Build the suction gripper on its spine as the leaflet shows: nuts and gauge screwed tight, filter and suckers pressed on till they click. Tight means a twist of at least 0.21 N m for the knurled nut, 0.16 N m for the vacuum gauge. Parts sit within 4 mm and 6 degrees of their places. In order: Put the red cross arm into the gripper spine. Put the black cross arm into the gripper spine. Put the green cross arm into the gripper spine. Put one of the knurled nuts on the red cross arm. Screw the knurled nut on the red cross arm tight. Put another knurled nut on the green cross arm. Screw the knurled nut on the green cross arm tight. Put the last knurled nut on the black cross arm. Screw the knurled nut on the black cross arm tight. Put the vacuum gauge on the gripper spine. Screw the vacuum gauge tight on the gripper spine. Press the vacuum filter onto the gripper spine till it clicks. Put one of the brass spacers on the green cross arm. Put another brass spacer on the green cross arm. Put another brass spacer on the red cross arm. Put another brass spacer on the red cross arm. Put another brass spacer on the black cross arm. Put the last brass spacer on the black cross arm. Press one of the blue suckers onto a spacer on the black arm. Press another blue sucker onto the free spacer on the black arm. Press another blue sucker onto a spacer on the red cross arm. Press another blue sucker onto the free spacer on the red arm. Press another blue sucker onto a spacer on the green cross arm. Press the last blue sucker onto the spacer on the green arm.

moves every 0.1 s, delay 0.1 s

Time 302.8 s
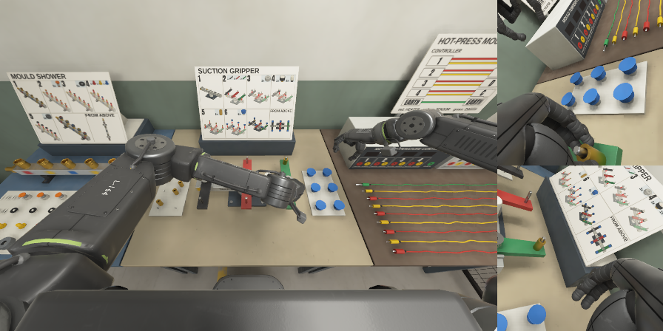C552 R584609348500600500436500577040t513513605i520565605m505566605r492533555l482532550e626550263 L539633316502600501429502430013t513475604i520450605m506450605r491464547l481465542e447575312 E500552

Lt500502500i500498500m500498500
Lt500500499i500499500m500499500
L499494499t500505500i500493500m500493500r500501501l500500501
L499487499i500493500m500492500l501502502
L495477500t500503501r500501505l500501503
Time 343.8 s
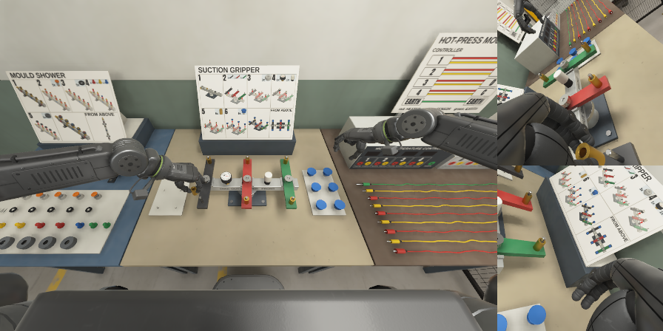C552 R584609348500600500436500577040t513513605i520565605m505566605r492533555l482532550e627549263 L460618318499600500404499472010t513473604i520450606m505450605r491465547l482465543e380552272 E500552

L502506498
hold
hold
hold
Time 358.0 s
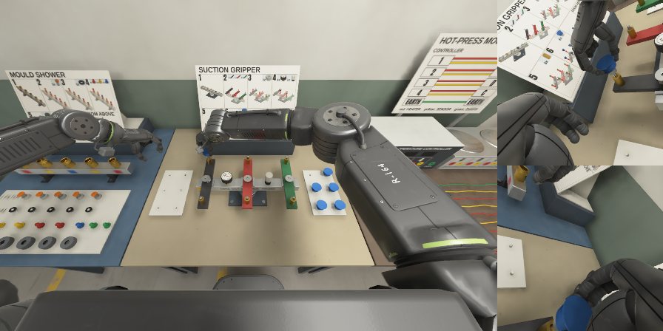C552 R463622362499600503429497571024t513521604i521558605m505557605r492536547l482535543e547559314 L420609348500600500435500424040t513487605i520434606m505434606r492467556l482467550e377552263 E500552

R501506499
R501506499
R501506499
R501505499
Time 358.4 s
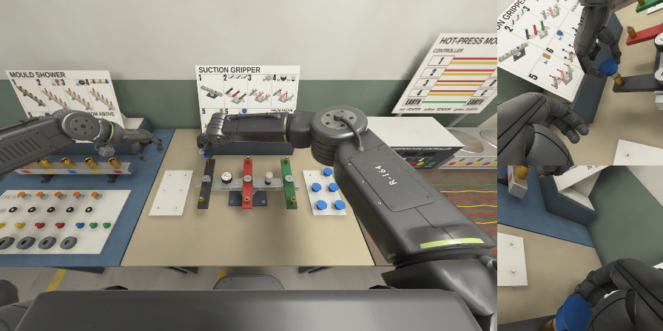C552 R463624362499600503429497571024t513521604i521558605m505557605r492536547l482535543e547560314 L420609348500600500435500424040t513487605i520434606m505434606r492467556l482467550e377552263 E500552

R501505498
R502505498
hold
R501499499
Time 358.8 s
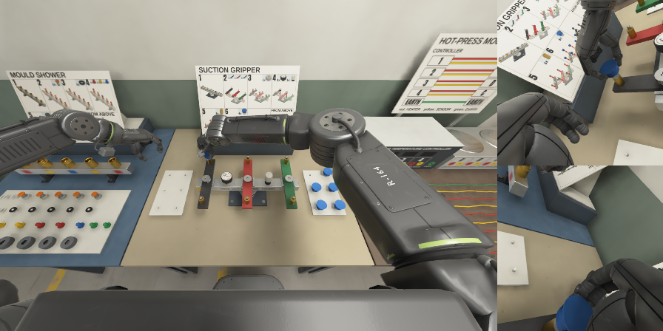C552 R463626362499600503429497571024t513521604i521557605m505557605r492536547l482535543e546562314 L420609348500600500435500424040t513487605i520434606m505434606r492467556l482467550e377552263 E500552

R501499499
hold
hold
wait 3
R501498499
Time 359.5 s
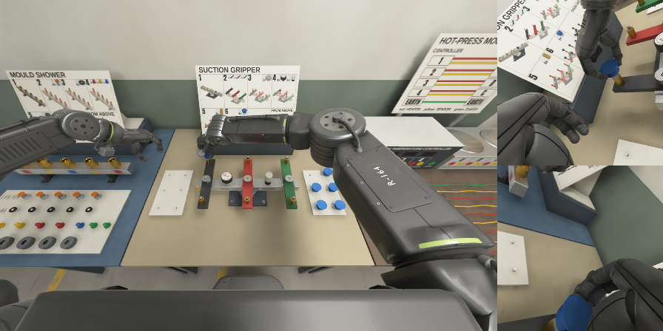C552 R463625362499600503429497571024t513521604i521557605m505557605r492536547l482535543e546561314 L420609348500600500435500424040t513487605i520434606m505434606r492467556l482467550e377552263 E500552

R501497499
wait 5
Rt501507499i499497500m500497499
Rt500501500i500500501m500500501
R501499499t500499500i500501500m500501500
Rt500499500i500502500m500502500
Rt500499499i500502499m500502499
R502499498t500498500i500503500m500503500
Rt500492500i500508500m500509500r500500502l500500502
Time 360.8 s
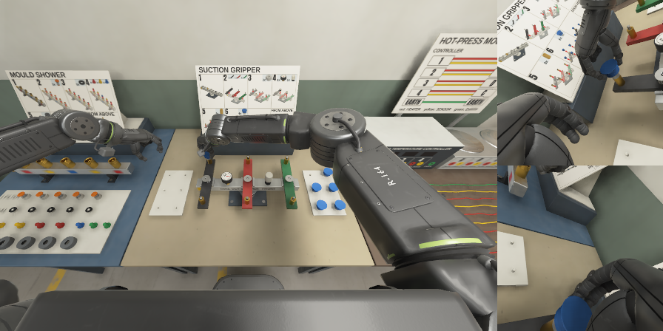C552 R463625362499600503429497571029t513518604i521560605m505559605r492536547l482535543e546561314 L420609348500600500435500424040t513487605i520434606m505434606r492467556l482467550e377552263 E500552

R501498498t500496500i500503500m500504500r500499503
R501491498t500493500i500507500m500508500l500499502
R503482498i499505500r500499505l500498504
R511474495
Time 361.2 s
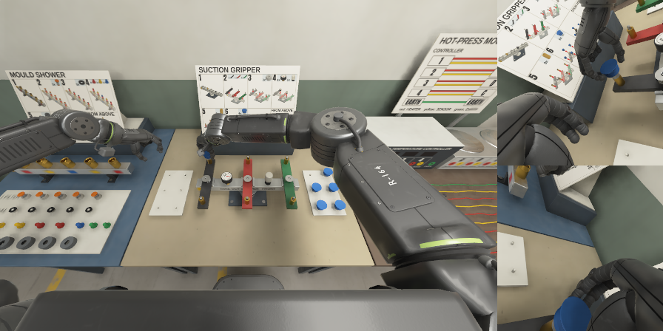C552 R463624362499600503429497571043t513511604i521567605m505567605r492535550l482534545e547561314 L420609347500600500435500424040t513487605i520434606m505434606r492467556l482467550e377552263 E500552

R522472492l500500503
R538478485r500500502l501500501
R552487481r500500502l501500501e554484499 Le501500502
R562496477499500500500l500500501e563488494
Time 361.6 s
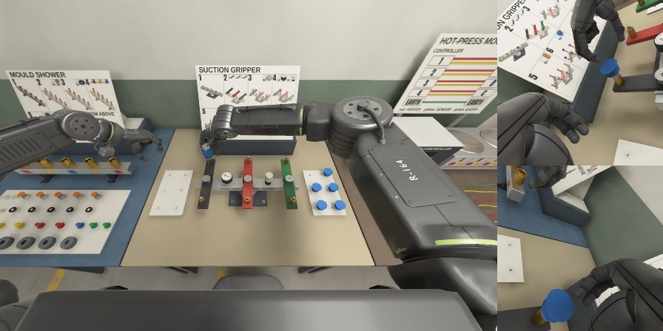C552 R471616359499600504429497571049t513509604i520570605m505570605r492534554l482533549e555556315 L420609348500600500435500424040t513487605i520434606m505434606r492467556l482467550e377552263 E500552

R566502475l500500501e563493490
R567505474e564498485
R567507474e561500481
R567508475498500499500e561499476
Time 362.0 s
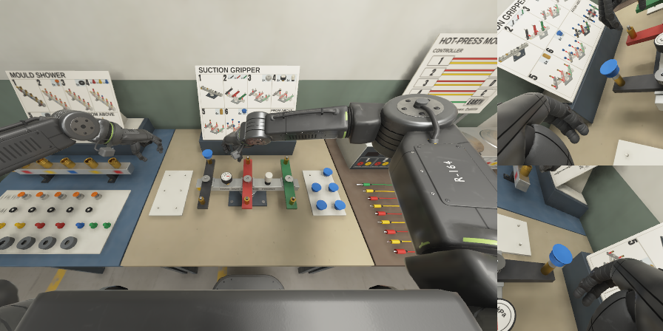C552 R491616351498600504430496571049t513509604i520570605m505570605r492534555l482533550e576553312 L420609348500600500435500424040t513487605i520434606m505434606r492467556l482467550e377552263 E500552

R567508475e558498472
R567508475
R567508474
R567508474
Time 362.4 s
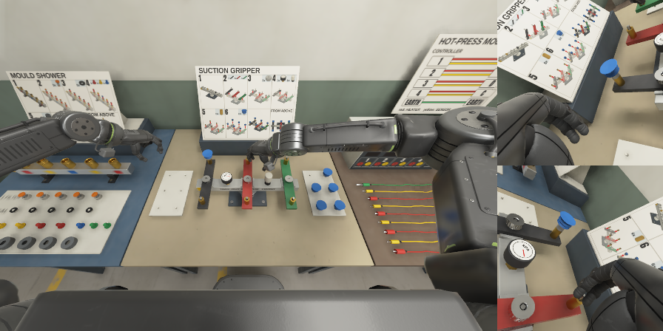C552 R513619344499600503430497571049t513509604i520570605m505570605r492534555l482533550e596553303 L420610348500600500435500424040t513487605i520434606m505434606r492467556l482467550e377552263 E500552

R567509474
R567509475
R566508475498500499500e542497447 Le501500502
R566508475e537498444
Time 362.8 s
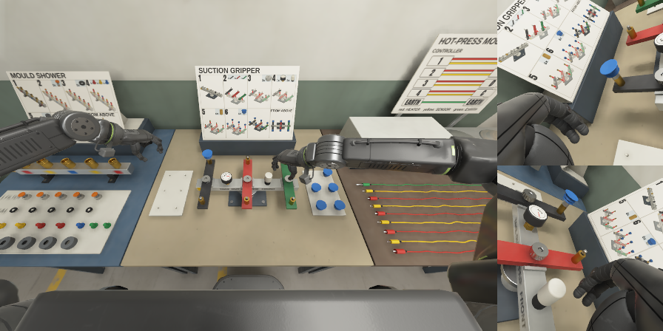C552 R535622336499600502430498571049t513509604i520570605m505570605r492534555l482533550e613554288 L420610348500600500435500424040t513487605i520434606m505434606r492467556l482467550e376552263 E500552

R566509475e533501442
R565514475e529506441
R563519476
R557530478499500500500
